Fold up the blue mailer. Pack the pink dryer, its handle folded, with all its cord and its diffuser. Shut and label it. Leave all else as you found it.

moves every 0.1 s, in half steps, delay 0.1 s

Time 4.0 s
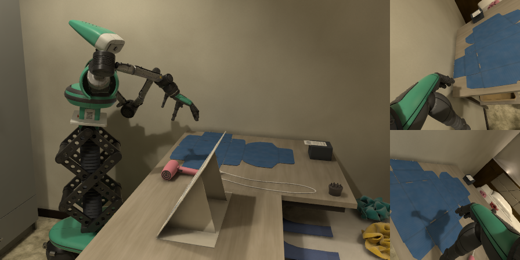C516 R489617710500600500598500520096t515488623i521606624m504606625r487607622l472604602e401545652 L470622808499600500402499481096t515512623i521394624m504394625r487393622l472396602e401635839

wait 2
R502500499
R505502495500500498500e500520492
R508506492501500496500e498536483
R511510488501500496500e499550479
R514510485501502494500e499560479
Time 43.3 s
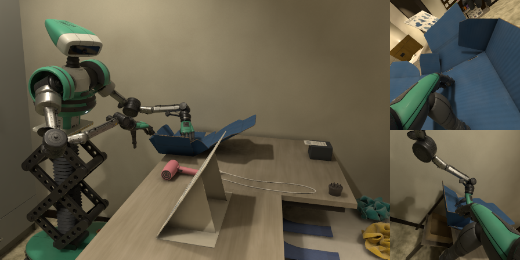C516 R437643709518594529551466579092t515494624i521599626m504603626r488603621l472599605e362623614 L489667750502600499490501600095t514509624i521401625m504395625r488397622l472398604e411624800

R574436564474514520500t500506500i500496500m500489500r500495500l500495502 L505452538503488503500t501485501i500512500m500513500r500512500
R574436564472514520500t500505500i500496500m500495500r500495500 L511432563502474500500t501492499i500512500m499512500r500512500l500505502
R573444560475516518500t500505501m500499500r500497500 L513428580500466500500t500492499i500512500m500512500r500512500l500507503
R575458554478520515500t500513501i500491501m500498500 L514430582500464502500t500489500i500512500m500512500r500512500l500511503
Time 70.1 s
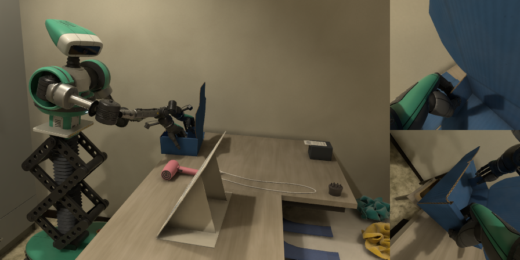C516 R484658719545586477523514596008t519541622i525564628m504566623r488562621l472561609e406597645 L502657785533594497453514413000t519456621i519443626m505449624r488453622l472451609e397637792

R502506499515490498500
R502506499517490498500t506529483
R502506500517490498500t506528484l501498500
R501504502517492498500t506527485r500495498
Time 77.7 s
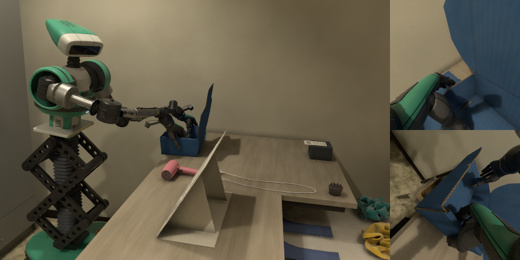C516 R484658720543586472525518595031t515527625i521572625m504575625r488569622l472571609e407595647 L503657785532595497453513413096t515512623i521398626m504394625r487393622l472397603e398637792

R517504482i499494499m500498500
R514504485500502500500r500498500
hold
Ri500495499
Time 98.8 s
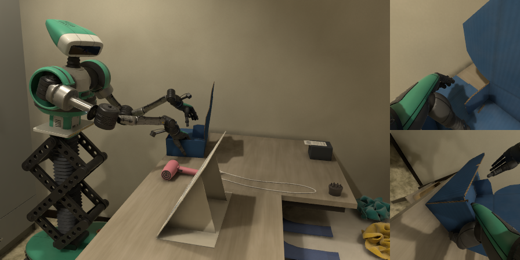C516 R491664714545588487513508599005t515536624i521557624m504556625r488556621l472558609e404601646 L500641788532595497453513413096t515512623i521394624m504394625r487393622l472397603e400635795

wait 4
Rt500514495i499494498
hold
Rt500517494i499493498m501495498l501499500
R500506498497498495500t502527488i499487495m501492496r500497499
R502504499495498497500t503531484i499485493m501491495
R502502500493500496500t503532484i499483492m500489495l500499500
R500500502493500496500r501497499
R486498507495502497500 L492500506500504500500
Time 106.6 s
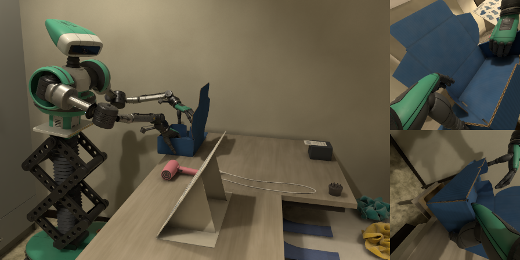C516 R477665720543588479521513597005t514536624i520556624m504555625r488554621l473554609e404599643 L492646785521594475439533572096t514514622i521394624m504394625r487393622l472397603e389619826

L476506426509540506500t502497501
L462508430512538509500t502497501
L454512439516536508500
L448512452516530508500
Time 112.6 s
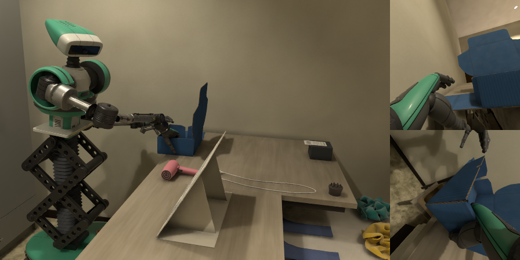C516 R477665720543588479521513597005t514536624i520556624m504556625r488555621l473554609e404600643 L458662811577542452441575470096t515512623i521394624m504394625r487393621l472397603e340644785

L481564495440470491500e496506441
L495572480444474494500e504504460
L509584465449478497500e516508471
L528586456455484499500e532510481
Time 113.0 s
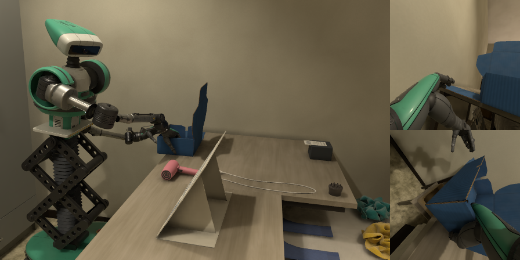C516 R477665720543588479521513597004t514536624i520556624m504556625r488555621l473554609e404600643 L457678807588518456454555430096t515512623i521394624m504394625r487393621l472397603e341646775

L545578452463486499500e546512489
L570542462478488496500e561514495
L585504476497490495500e565512496
L565458502518500494500e535506515
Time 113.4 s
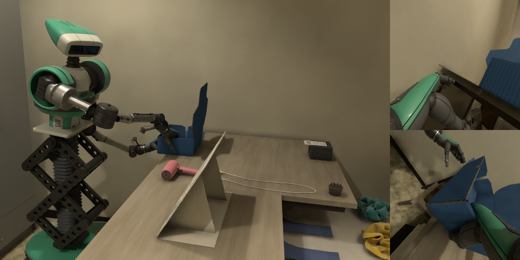C516 R477665720543588480521513597004t514536624i520556624m504556625r488555621l473554609e404600643 L470683800592510461461548421096t515512623i521394624m504394625r487393622l472397603e353648774

L533432525536510497500e502500532
L508422539550520498500e490496547
L506424543556526498500e495492567
L508428541560530501500
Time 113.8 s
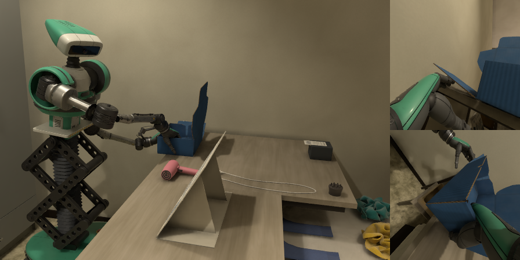C516 R477665720543588481520511597004t514537624i520557625m504556625r488555621l473554609e404600642 L472671806587520455454569444096t515512623i520396625m504394625r487393622l472397603e353648782

L507426537561532503500i501497499
L504422524560532507500e482466601
L501422511559532513500i502497499e479456600
L500422502558530517500e478440610
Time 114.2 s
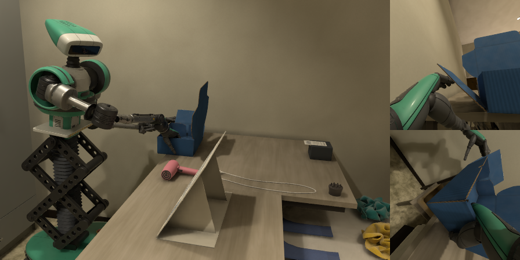C516 R477665720543588481520511597004t514536624i520557625m504556625r488555621l473554609e403600642 L472654811572548450441581494096t515512623i521395624m504394625r487393621l472397603e350641803

L499422496558530517500i502498499e482422619
L500428477555532518500e494406620
L503434457550536521500i501497499
L506446444546542522500
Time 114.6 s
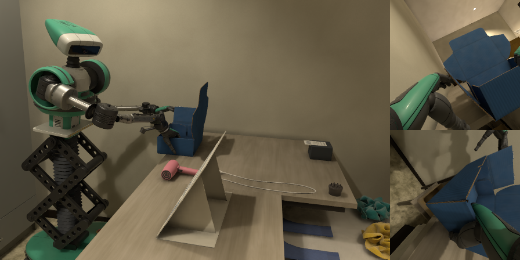C516 R477665720543588480521512597004t514536624i520556624m504556625r488555621l473554609e404600642 L471643808556571458435569532096t515512623i522394624m504394625r487393622l472397603e349623827

L513456441542546521500
L522478446532552519500e592416559
L531494452525556517500i501500500
L532504465517548513500
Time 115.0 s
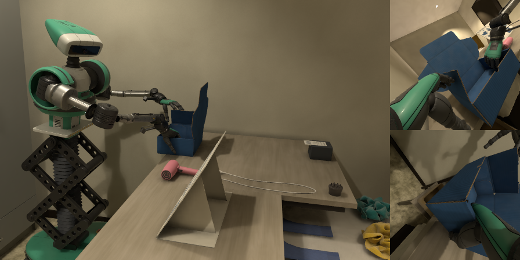C516 R477665720543588479521513597004t514536624i520556624m504556625r488555621l473554609e404600643 L474638797531587462446549568096t515512623i521393624m504394625r487393621l472397603e366605840

L527504476514538510500i501500500
L523508481511530507500
L523508483511528505500i500500499
L524510486513528505500
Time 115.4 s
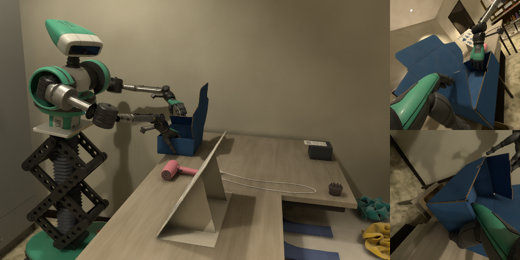C516 R477665720543588479521513597004t514536624i520556624m504556625r488555621l473554609e404600643 L478639792517591463462541583096t515512623i521394624m504394625r487393621l472397603e382597840

L526512488513528505500i500501500e564526469
L528516487514528503500i500502501e565550455
L529518485514528503500i500505502e569550448
L536522480519534505500i499507502e584534437
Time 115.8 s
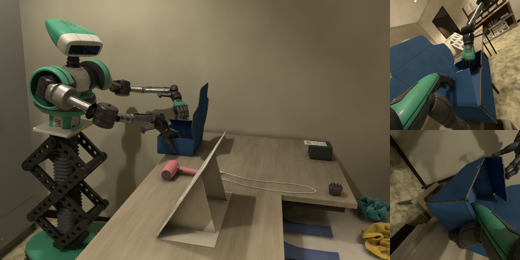C516 R477665720543588479521513597004t514536624i520556624m504556625r488555621l473554609e404599643 L482641790508595469479532592096t515512623i522395624m504394625r487393621l472397603e395603832

L547532477530542506500i499508502
L552538476538544497500i499508502
L547542479541538486500i499507502
L536544487537524470500i499506502
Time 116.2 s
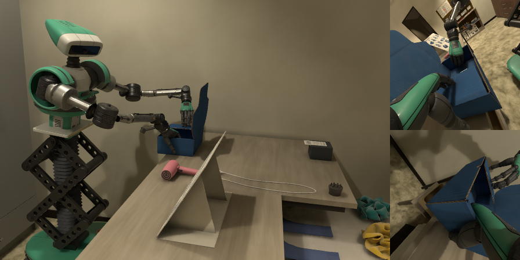C516 R477665720543588479521513597004t514536624i520556624m504556625r488555621l473554609e404600643 L491648787504599489507511599096t515512623i521403626m504394625r487393622l472397603e412604818

L528544495531512452500
L520546503528502441500i499501500
L518546503525500436500i499500499
L515536500517500449500i500499499
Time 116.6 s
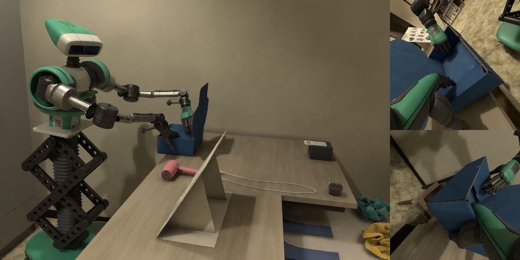C516 R477665720543588479521513597004t514536624i520556624m504556625r488555621l473554609e404600643 L497657787544589509512485598096t515512623i520403626m504394625r487393621l472397603e403607825

L510520501509502471500
L506508501502500490500i500503501
Li500504502
Li500505502
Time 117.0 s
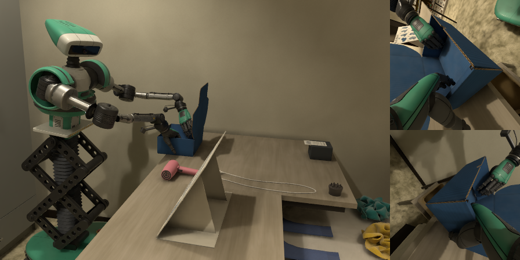C516 R477665720543588479521513597004t514536624i520556624m504556625r488555621l473554609e404600643 L497658786551586510511482598096t515512623i520402626m504394625r487393621l472397603e400607827

Li501502500
Li501501500
Li501499499
Li500499499
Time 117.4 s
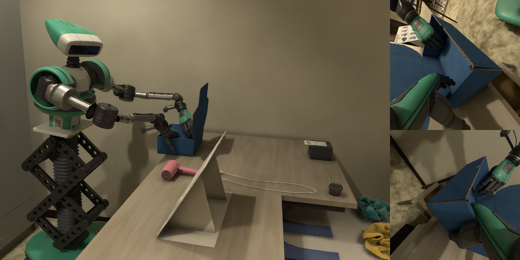C516 R477665720543588479521513597004t514536624i520556624m504556625r488555621l473554609e404600643 L497658787551586510511482598096t515512623i521402626m504394625r487393621l472397603e400608827

hold
Li500503501
Li500505502
Li501506502
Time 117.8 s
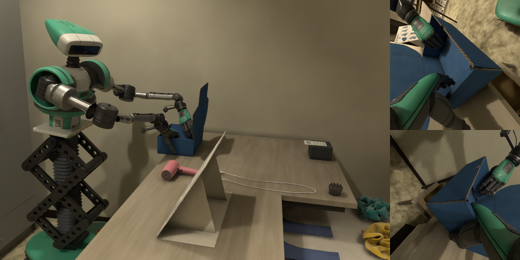C516 R477665720543588479521513597004t514536624i520556624m504556625r488555621l473554609e404600643 L497658787551586510510482598096t515512623i520401626m504394625r487393622l472397603e400608827

Li501504501
Li501502500
hold
hold
Li500503501
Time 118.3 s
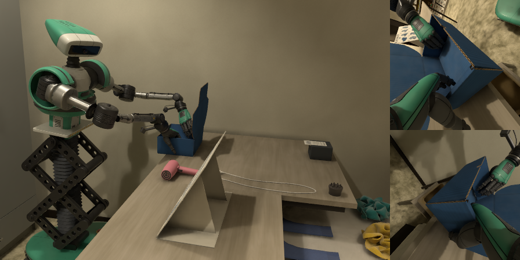C516 R477665720543588479521513597004t514536624i520556624m504556625r488555621l473554609e404600643 L497658787551586510510482598096t515512623i521402626m504394625r487393621l472397603e400608827

Li500504501
hold
Li500503500
Li500503501
Li500502500
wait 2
Li499505501
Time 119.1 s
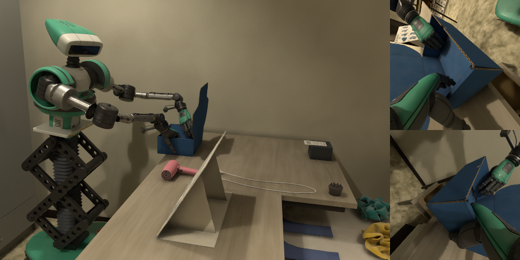C516 R477665720543588479521513597004t514536624i520556624m504556625r488555621l473554609e404600643 L497658787551586510510482598096t515512623i521402626m504394625r487393621l472397603e400608827

Li499505502
Li499506502
Li500504501
Li500502500
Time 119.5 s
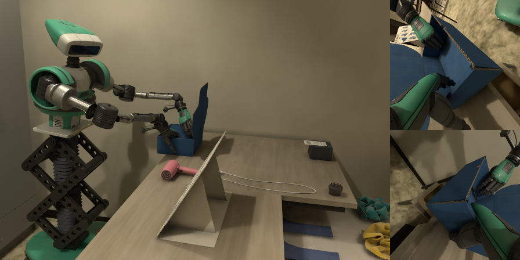C516 R477665720543588479521513597004t514536624i520556624m504556625r488555621l473554609e404600643 L497658786551586510511482598096t515512623i520404627m504394625r487393621l472397603e400608827

Li500500499
Li500499499
Lt501492501i500497499m500508501r500504501l500505503
Lt502484503i500499500r499508502l498507504
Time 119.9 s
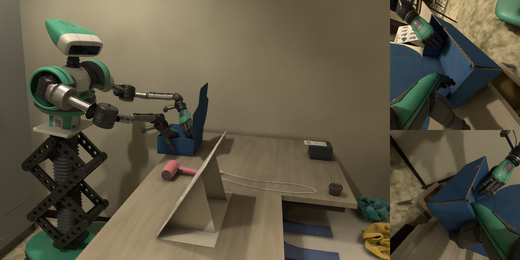C516 R477665720543588479521513597004t514536624i520556624m504556625r488555621l473554609e404600643 L497658787551586510510482598096t516511623i521401625m504395625r487394622l472398603e400608827

Lt502483503m499508501r497508502
Lt501483502i501500500m498508500r497508502l498507503
Lt501483501i501505501m499508500r497508501l498507503
Lt502483500m500508500r498508501l498507503
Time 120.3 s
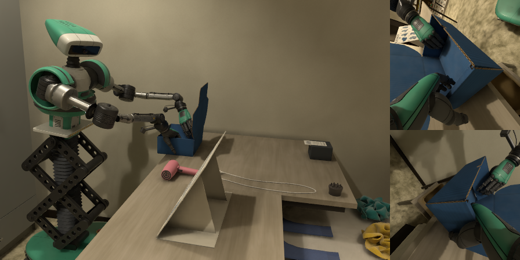C516 R477665720543588479521513597004t514536624i520556624m504556625r488555621l473554609e404600643 L497658787551586510510482598068t518487626i521401626m503406626r484406624l469408609e400607827

Lt502484500m500508500r499508501l499507502
Lt502485499m500508500r500508500l499507502
Lt502485498m500508499r500508500l499507502
Lt502485497i500502500m500508499r501508500l499507501
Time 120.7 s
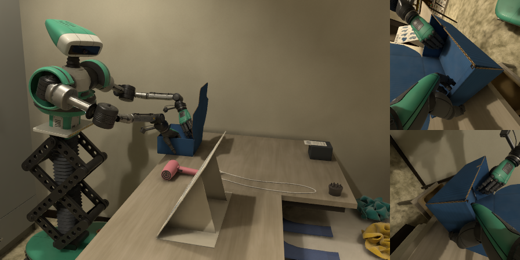C516 R477665720543588479521513597004t514536624i520556624m504556625r488555621l473554609e404600643 L497658786551586510511482598045t520468625i522404626m503412626r483415625l468417611e400608827

Lt502486497i500502500m500508499r501508500l499507501
Lt501486496m500508499r501508499
Lt500486496r501508499l501506501
Lt498486496m501508499r501508499l502506500
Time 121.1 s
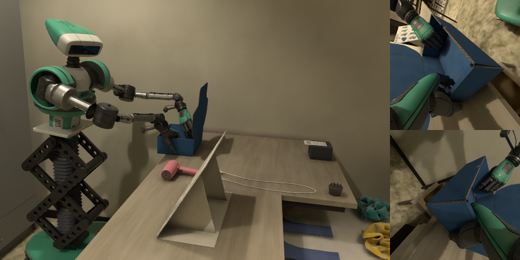C516 R477665720543588479521513597004t514536624i520556624m504556625r488555621l473554609e404600643 L498658787551586510511482598037t521463624i521406626m502416625r484422624l468425612e400607827

Lt498486496m501507499r501508499l502504500
Lt495504500i500500499m501499500r503507497l504489497
L500504498i500502499l504490497
L500508498500502500500l503493498
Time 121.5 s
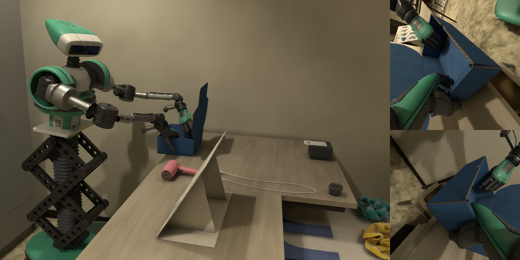C516 R477665720543588479521513597004t514536624i520556624m504556625r488555621l473554609e404600643 L497658787551586510511482598039t517466625i521406625m503418625r486426622l471419610e400608827

L501510502t498502500i500505500r501502499l501501499
L501510504500502502500t499502500i500506500r501501500l500504500
L501508504500502502500
Li500505500r501500500l500504500
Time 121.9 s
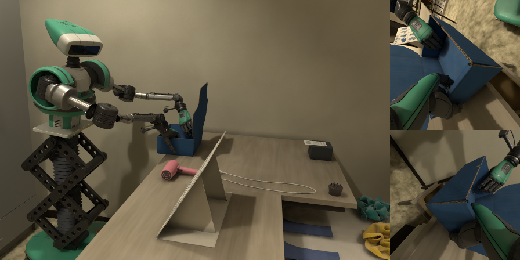C516 R477665720543588480521513597004t514536624i520556624m504556625r488555621l473554609e404600643 L497659787551586509512482598039t515468625i521413625m504416625r487426622l472422609e400608827

Lt500501500i500506500l500504500
Lt500501500l500504500
Lt500494498i500504500m501502500r500495500l500495500
hold
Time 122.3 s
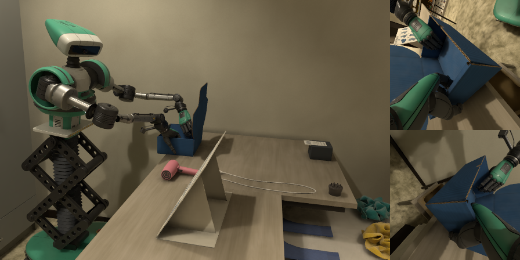C516 R477665720543588480521513597004t514536624i520556624m504556625r488555621l473554609e404600643 L497660787551586509513482598037t515469624i521416625m504417625r487425622l472425610e400608827

Lm500502500
L504502501498502500500t500497499
Lt500496499i500504500
L502502500t500495499m500501500r500501500
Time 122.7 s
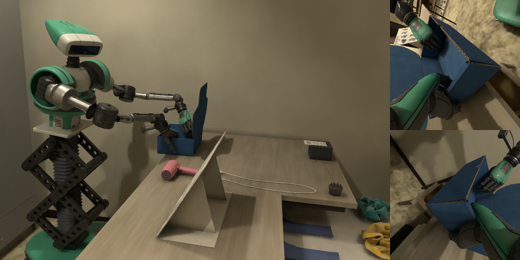C516 R477665720543588479521513597004t514536624i520556624m504556625r488555621l473554609e404600643 L497660787551586508513483598033t515465623i521416625m504418625r487421622l472419609e400608827

Lt501494498i499505500
L502502500500500502500t501493498i499506500m500502500
Lt501492498
Lt501492498i500507500m500502500
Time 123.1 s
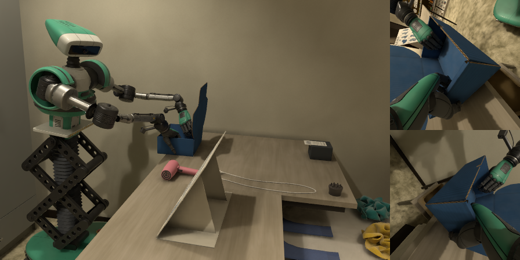C516 R477665720543588479521513597004t514536624i520556624m504556625r488555621l473554609e404600643 L497660787550586508513484598030t515463623i521417625m504419625r487422622l472419609e400608827

Lt501490497m500502500r500502500l500501500
Lt501488496i500508499m500503499
Lt501487495i500508499m500503499r500503500l500502500
L502502499498500500500t501486495i500508499m500503499
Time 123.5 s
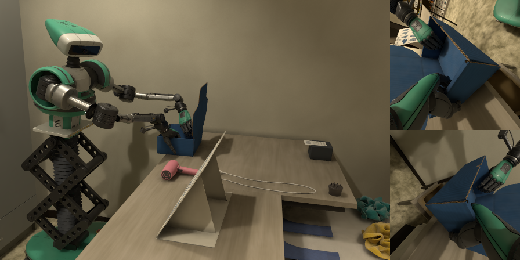C516 R477665720543588479521513597004t514536624i520556624m504556625r488555621l473554609e404600643 L497660788550586508513483598025t515462623i521421625m504422624r487424622l472420609e400608827

Lt502485495i500507500m500503500r500502500
Lt502485494i500508499l500501500
L501502496500502502500t502484494i500509499m500504500
Lt502482493i500510499l500502500
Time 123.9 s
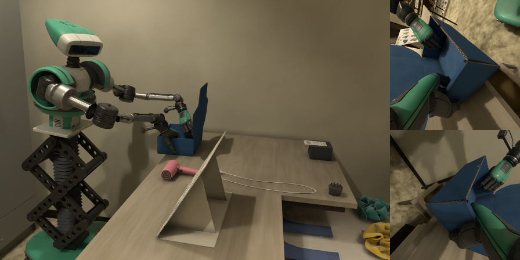C516 R477665720543588479521513597004t514536624i520556624m504556625r488555621l473554609e404600643 L498660788551586507513484598024t515461623i521421625m504423625r487425622l472421609e400608827

Lt502481492i500511499m500504499r500501500
L500502498498502501500t503480492m500505499r500502500
L500502498491504502500t503478491i500512498
L500502498487508503500t503478490i500513498
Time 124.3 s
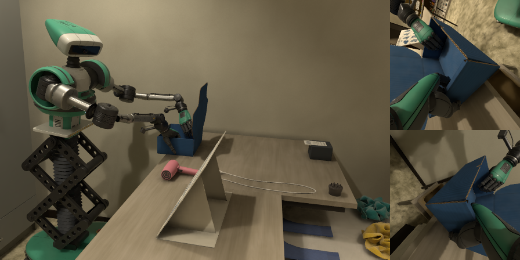C516 R477665720543588479521513597004t514536624i520556624m504556625r488555621l473554609e404600643 L498660788550587504515487598023t515460623i521421625m504424625r487427622l472423609e400609826

L500502498484510504500t503477490i500514498m500506499r500499500
L500502498483510504500t503476489r500500499l500501500
L500502498483510504500t503475488i499514497m501506498r500501500
L500502498483510504500t504474487i499514497m501506498r500503499
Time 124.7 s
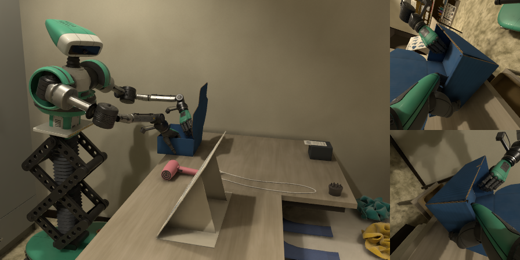C516 R477665720543588479521513597005t514536624i520556624m504556625r488555621l473554609e404600643 L498660788548587491521498598020t515460623i521423625m504425625r487427621l472424609e401610824

L501502496489508503500t504473487i499515497
Lt504472486m500506498r500501500
Li500515497m500507498
Lt505471485i500516497
